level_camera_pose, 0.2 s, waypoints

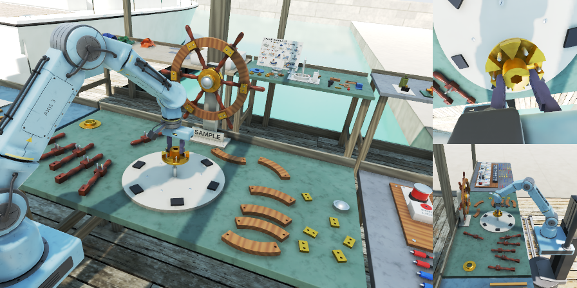R -122 520 906, 0 100 1, 94 1 -34, 35. Base. Camera 651, 4 48 88, 100 -8 0
R469630477500600501594501466035 B500500500

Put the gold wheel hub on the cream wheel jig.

R469630477500600500594500465000
